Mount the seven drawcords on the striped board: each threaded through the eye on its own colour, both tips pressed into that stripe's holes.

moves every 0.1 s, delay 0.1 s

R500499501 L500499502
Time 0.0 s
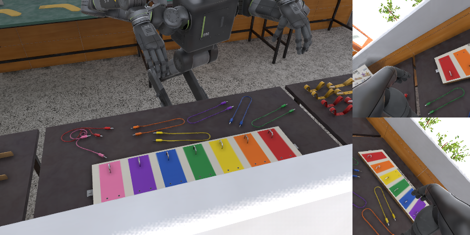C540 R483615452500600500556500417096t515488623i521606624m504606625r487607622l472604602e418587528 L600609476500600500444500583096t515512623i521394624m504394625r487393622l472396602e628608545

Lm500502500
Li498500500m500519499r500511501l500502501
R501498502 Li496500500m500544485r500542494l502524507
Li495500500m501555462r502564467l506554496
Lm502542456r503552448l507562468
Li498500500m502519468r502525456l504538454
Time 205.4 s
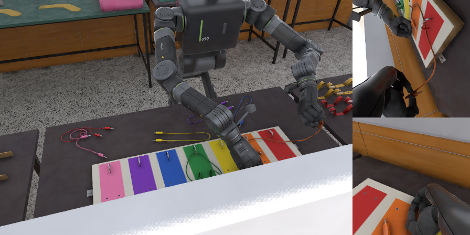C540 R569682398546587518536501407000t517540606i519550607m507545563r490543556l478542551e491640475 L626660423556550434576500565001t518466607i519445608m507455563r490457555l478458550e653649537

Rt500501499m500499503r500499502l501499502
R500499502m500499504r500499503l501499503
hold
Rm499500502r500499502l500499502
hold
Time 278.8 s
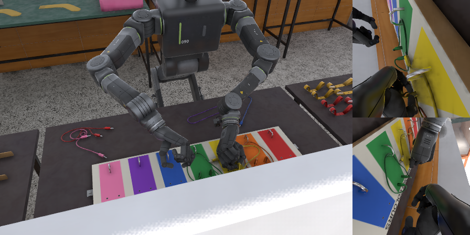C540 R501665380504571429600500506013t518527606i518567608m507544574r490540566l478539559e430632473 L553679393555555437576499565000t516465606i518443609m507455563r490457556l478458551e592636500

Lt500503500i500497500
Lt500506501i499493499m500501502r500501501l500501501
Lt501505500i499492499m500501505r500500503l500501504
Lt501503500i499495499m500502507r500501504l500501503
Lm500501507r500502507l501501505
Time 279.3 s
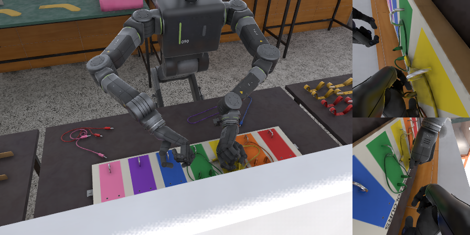C540 R501665380504571429600500505013t518527606i518567608m507544574r490540566l478539559e430632473 L553679393555555437576499565010t517471607i517436608m507456566r490458558l478460553e592636501

L499497503500500501500m500500506l501501504
L494491509r500501504l501501504
L489484516502500503500m500500503r500500502
L488475516507499507500r500500502
L491471513510498511500l500500501
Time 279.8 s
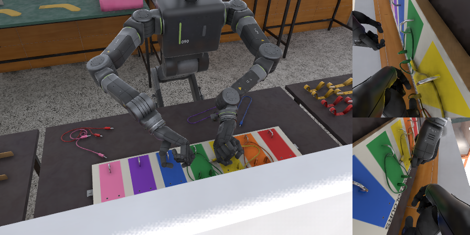C540 R501665380504571429600500505013t518527606i518567608m507544574r490540566l478539559e430632473 L549673398552560439576500565010t517471606i517435608m507457574r490460565l479461559e594634501

L494477509510495514500
L496486507508491516500e498492498
L497493504507489517500e496497498
L497495503505489516500
L498499504505488516500
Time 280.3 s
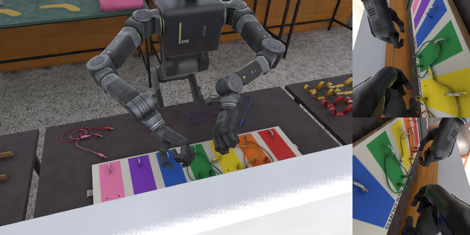C540 R501665380504571429600500505013t518527606i518567608m507544574r490540566l478539559e430632473 L546667401542578453566509574010t517471606i517435608m507457574r490460566l479461559e594630500

L498500504504488516500t500501500i500499500
L498500503504487516500
L499500503503487516500
L499500503503488516500
L499500503504488516500
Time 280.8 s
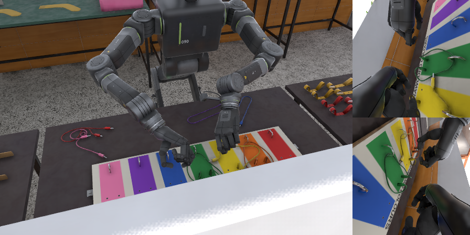C540 R501665380504571429600500505013t518527606i518567608m507544574r490540566l478539559e430632473 L544668403525591467543520588012t517472606i517434608m507457574r490460566l479461559e593634500

L499500503504488515500
L498501503504487515500
L498501503504487516500
L498500503504488516500
L499500503503488516500
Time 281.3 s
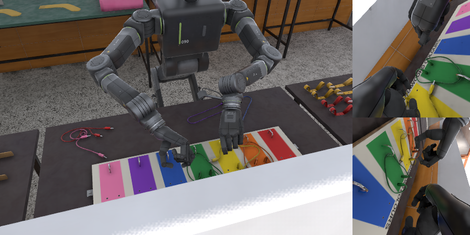C540 R501665380504571429600500505013t518527606i518567608m507544574r490540566l478539559e430632473 L542669404507597477519522596012t517472606i517434608m507457574r490460566l479461559e592637501

L499500503503488516500
L499501503504488515500e499505501
L498500503504488515500t500501500
L498500503504487516500
L498501504504487516500
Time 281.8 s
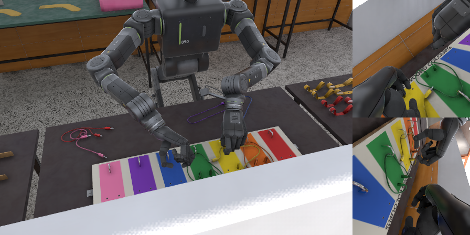C540 R501665380504571429600500505013t518527606i518567608m507544574r490540566l478539559e430632473 L540670405484597482493518598012t517472606i517434608m507457574r490460566l479461559e592640502

L498501504504488516500
L498500504503488515500i500499500
L498501504503488516500
L498503503503488515500
L499507503503490512500
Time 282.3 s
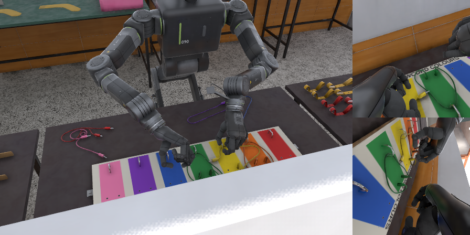C540 R501665380504571429600500505013t518527606i518567608m507544574r490540566l478539559e430632473 L538671406462590481468506595013t517473606i517433608m507457574r490460566l479461559e592646504

L498509502502493509500
L499507502
L500502501501499502500
hold
L501499502500500500500
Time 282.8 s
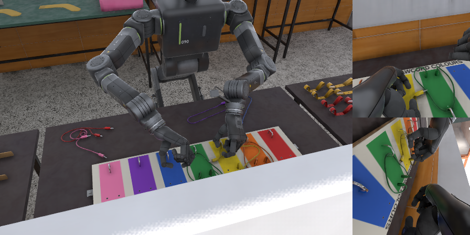C540 R501665380504571429600500505013t518527606i518567608m507544574r490540566l478539559e430632473 L537674406454586481460499592013t517473606i517433608m507457574r490460566l479461559e591650505

hold
hold
L495502495500498500500t500499500i500502499
L491507490500497500500t500496499i500504498m500500498r500500498l500500498
L490510490499496500500t500499500i500501500m500499500r499500500l501500500
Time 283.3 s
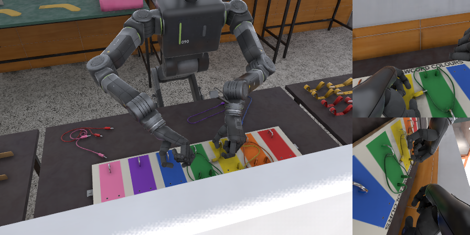C540 R501665380504571429600500505013t518527606i518567608m507544574r490540566l478539559e430632473 L536675405454586480459499591012t517472606i517434608m507457574r490460566l479461559e590650505

L494511493t500498499i500502499m500500499r500500499
L497511497t500500501i500500501m500500501r500500501l500500501
L500511500t500500499i500502500
L500507501t500497499i500504499m500500498r500500499l500500499
Lt501500500i500501500m500499500r500500501l501500500
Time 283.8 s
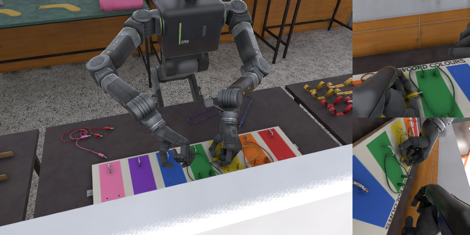C540 R501665380504571429600500505013t518527606i518567608m507544574r490540566l478539559e430632473 L533682402455586478456500590008t517470605i518437607m507457574r490460566l478461559e584651504

Lt500500501i500499500
Lt500499501i500502501r500500501l500500501
Lt500496501i501504501
Lt500495500
Lt500496500i501505500
Li500505500
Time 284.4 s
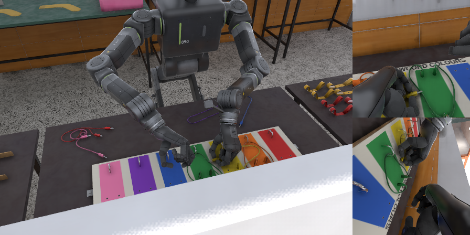C540 R501665380504571429600500505013t518527606i518567608m507544574r490540566l478539559e430632473 L533681402455586478456500590002t518466607i519441608m507456574r490460566l479461560e584651504

Li500505500
Lt500502499i500501499
L501499502t501499498i501502498m500501499r500500498l500500498
Lt501496497i501504497m500500497r500500497l501500497
hold
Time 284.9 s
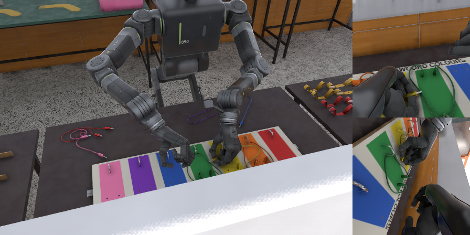C540 R501665380504571429600500505013t518527606i518567608m507544574r490540566l478539559e430632473 L533681402455586478456500590001t518466606i519444608m507456573r490460565l478461559e584651504

Lt500494498i500505498m500500497r500500497l501499497
Lt500496499m500500497r500500497
Lt500498499i500503499m500500497l500500498
Lm500500497r500500497l500500498
Lm500500497r500499498l500499498
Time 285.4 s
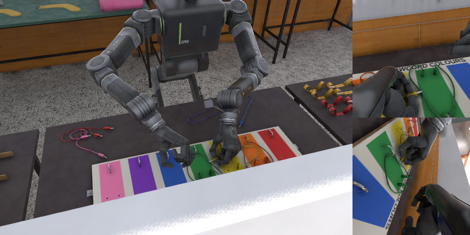C540 R501665380504571429600500505013t518527606i518567608m507544574r490540566l478539559e430632473 L533682402455586478456500590000t518465606i519444608m507456568r490460561l479460555e584651504

hold
L500498501
L500497501500499500500
L500495500e499492497
L500495500e501490496
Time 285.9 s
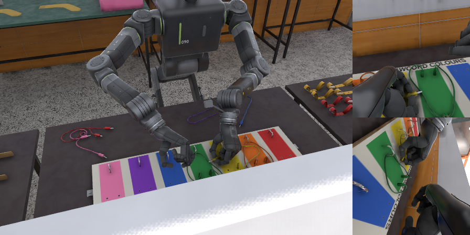C540 R501665380504571429600500505013t518527606i518567608m507544574r490540566l478539559e430632473 L533681402455586477455500589000t518465606i519444608m507456566r490459559l479459553e584651504

L501493501500501499500e502489496
L501490502500502497500e502489495
L501485501499504494500e502486494
L500485501498506490500
L500486501497509486500
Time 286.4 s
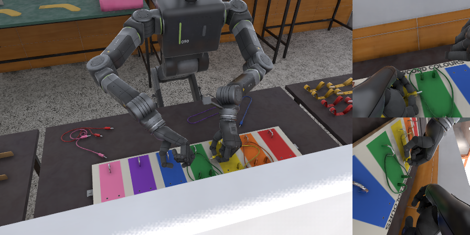C540 R501665380504571429600500505013t518527606i518567608m507544574r490540566l478539559e430632473 L533677402459589478459503591000t518465606i519444608m507456566r490459559l479459553e586645502

L500487500497510484500
L501489499496511483500
L501489497496511483500e497481494
L501491496496511483500e498474493
L502491495496511483500e497470492
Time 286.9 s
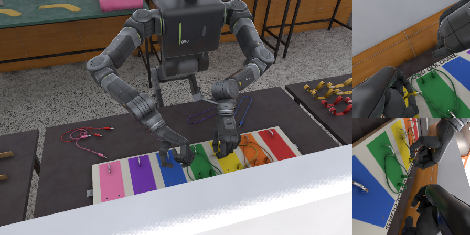C540 R501665380504571429600500505013t518527606i518567608m507544574r490540566l478539559e430632473 L534672400485596478481519596000t518465606i519444608m507456566r490459559l479459553e585635499

L502492495496511483500e494472493
L502493494496511483500e491479494
L502493493496511483500e488486495
L502494493496511483500
L502494493496510483500
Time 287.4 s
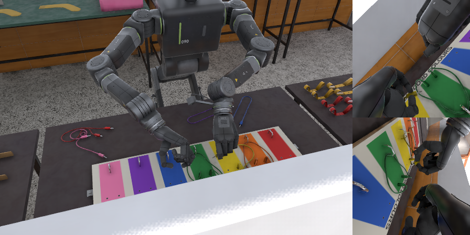C540 R501665380504571429600500505013t518527606i518567608m507544574r490540566l478539559e430632473 L536669396509596473507527596000t518465606i519444608m507456566r490459559l479459553e582625496

L502494493496510483500
L502494492496511483500
L503494492496511483500
L503495493496511483500
L503495494496511483500t500498500i501503498m500500501
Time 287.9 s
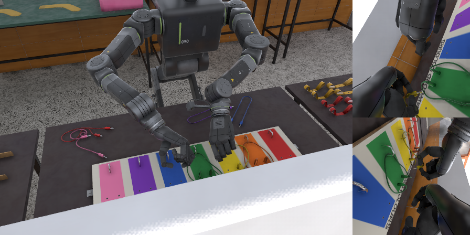C540 R501665380504571429600500505013t518527606i518567608m507544574r490540566l478539559e430632473 L538667392529589465530527592000t518465606i519444608m507456566r490459559l479459553e578623496

L503497496496511483500
L503498497496511483500l500500501
L504500498496511483500
L505501499496511483500e501509501
L507504502496511483500e506511500
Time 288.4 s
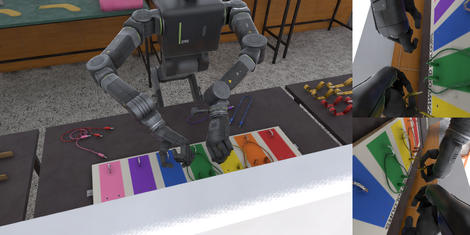C540 R501665380504571429600500505013t518527606i518567608m507544574r490540566l478539559e430632473 L540666388547573451556518581000t518466607i519445608m507456567r490459559l478459554e576623495

L508508504496511483500e509513501
L508508505496511483500t500497498i500504498e510512502
L507509506496510483500e510512503
L506510506497509485500l500500499e509513503
L506514505498507489500e506515503
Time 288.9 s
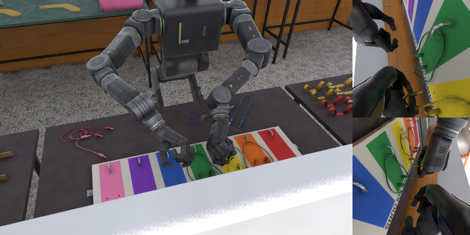C540 R501665380504571429600500505013t518527606i518567608m507544574r490540566l478539559e430632473 L543669389556556438572505569000t517466606i519445608m507456567r490459559l478459554e581628497

L504511503498504494500
L502505503499502497500
hold
hold
L501499501
hold
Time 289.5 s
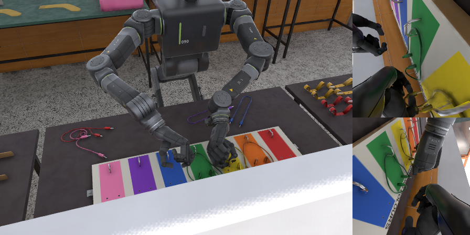C540 R501665380504571429600500505013t518527606i518567608m507544574r490540566l478539559e430632473 L544673390557550435576499565000t517466606i519445608m507456567r490459559l478459553e584632498

L500501501498500501500
L499503502496500501500
L500505502
L500505502
L501504502499500500500
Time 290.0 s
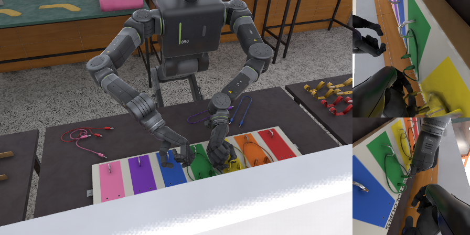C540 R501665380504571429600500505013t518527606i518567608m507544574r490540566l478539559e430632473 L544675390556548433576502565000t517465606i519445608m507456567r490459559l478459553e584634498

L500503502
L501502501
hold
hold
Lt501496499
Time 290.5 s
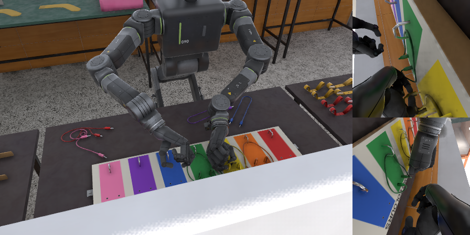C540 R501665380504571429600500505013t518527606i518567608m507544574r490540566l478539559e430632473 L544676390556548433576503565000t517465606i519445608m507456567r490459559l478459553e583635498

Li501505498m500500499r500499499
L501501502t502491496i502509495
L502503502501500501500t502485492i503514491
L502505502502500502500t503479487i504520485m500500499r499499499l500500499
L502506502502500502500i504520485m500499498r499499498l500499499
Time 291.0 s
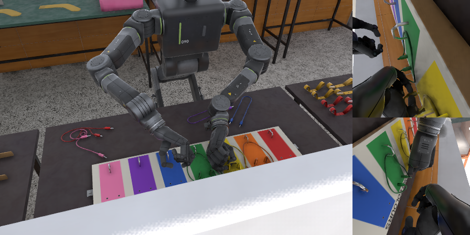C540 R501665380504571429600500505013t518527606i518567608m507544574r490540566l478539559e430632473 L544677390556549433576503565000t517465606i519445608m507456566r490458558l478459553e583635498

L502507502502500502500t503479487l500499498
L502509502502500502500m500499498
L502508502502500501500i505521484r500500499
hold
hold
